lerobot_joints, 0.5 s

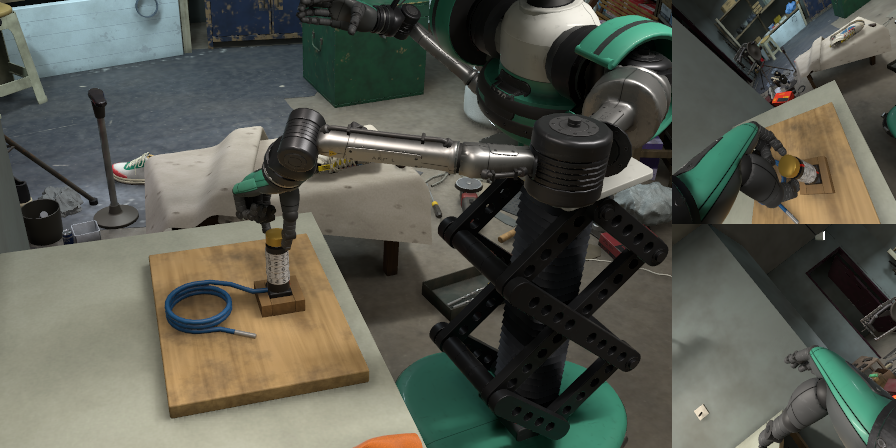R joints -25 -2 78 137 122 -56 12, 267 -433 1093, 77 63 0, 59 -72 36, 96, tips 15 -12 123, 21 106 124, 4 106 125, -13 107 122, -28 104 102. L joints 99 38 -90 75 116 -65 -47, 585 102 952, -1 1 -100, -19 98 2, 24, tips 16 -20 124, 15 -74 126, 7 -44 74, -10 -41 65, -22 -39 59. Torso joints 224. Base. Camera 920 1068 1583, -35 -78 -52, -91 41 0
{"right_j1.pos": -25.2, "right_j2.pos": -1.7, "right_j3.pos": 77.7, "right_j4.pos": 137.5, "right_j5.pos": 122.4, "right_j6.pos": -55.7, "right_j7.pos": 12.5, "right_grip.pos": 100, "right_thumb_x.pos": 14.9, "right_thumb_y.pos": -12.0, "right_thumb_z.pos": 123.1, "right_index_x.pos": 21.1, "right_index_y.pos": 105.6, "right_index_z.pos": 124.2, "right_middle_x.pos": 3.9, "right_middle_y.pos": 106.3, "right_middle_z.pos": 125.3, "right_ring_x.pos": -12.6, "right_ring_y.pos": 106.7, "right_ring_z.pos": 121.6, "right_little_x.pos": -28.1, "right_little_y.pos": 104.4, "right_little_z.pos": 102.2, "left_j1.pos": 99.2, "left_j2.pos": 38.1, "left_j3.pos": -89.6, "left_j4.pos": 74.9, "left_j5.pos": 116.3, "left_j6.pos": -65.0, "left_j7.pos": -47.4, "left_grip.pos": 25, "left_thumb_x.pos": 15.5, "left_thumb_y.pos": -19.6, "left_thumb_z.pos": 124.2, "left_index_x.pos": 14.7, "left_index_y.pos": -74.4, "left_index_z.pos": 125.6, "left_middle_x.pos": 6.6, "left_middle_y.pos": -43.7, "left_middle_z.pos": 74.1, "left_ring_x.pos": -9.9, "left_ring_y.pos": -40.5, "left_ring_z.pos": 65.2, "left_little_x.pos": -21.6, "left_little_y.pos": -39.3, "left_little_z.pos": 58.7, "t1.pos": 223.8, "forward.pos": 0.0, "left.pos": 0.0, "turn_left.pos": 0.0}

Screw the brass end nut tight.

{"right_j1.pos": -25.2, "right_j2.pos": -1.8, "right_j3.pos": 77.7, "right_j4.pos": 137.5, "right_j5.pos": 122.3, "right_j6.pos": -55.6, "right_j7.pos": 12.5, "right_grip.pos": 100, "right_thumb_x.pos": 14.9, "right_thumb_y.pos": -12.0, "right_thumb_z.pos": 123.1, "right_index_x.pos": 21.1, "right_index_y.pos": 105.6, "right_index_z.pos": 124.3, "right_middle_x.pos": 3.9, "right_middle_y.pos": 106.3, "right_middle_z.pos": 125.3, "right_ring_x.pos": -12.6, "right_ring_y.pos": 106.7, "right_ring_z.pos": 121.6, "right_little_x.pos": -28.1, "right_little_y.pos": 104.3, "right_little_z.pos": 102.2, "left_j1.pos": 111.0, "left_j2.pos": 44.0, "left_j3.pos": -103.6, "left_j4.pos": 98.8, "left_j5.pos": 77.8, "left_j6.pos": -52.5, "left_j7.pos": 36.0, "left_grip.pos": 25, "left_thumb_x.pos": 15.6, "left_thumb_y.pos": -19.5, "left_thumb_z.pos": 124.2, "left_index_x.pos": 14.7, "left_index_y.pos": -74.3, "left_index_z.pos": 125.5, "left_middle_x.pos": 6.6, "left_middle_y.pos": -43.8, "left_middle_z.pos": 74.3, "left_ring_x.pos": -10.0, "left_ring_y.pos": -40.5, "left_ring_z.pos": 65.1, "left_little_x.pos": -21.4, "left_little_y.pos": -39.4, "left_little_z.pos": 58.7, "t1.pos": 223.9, "forward.pos": 0.0, "left.pos": -0.2, "turn_left.pos": 0.0}
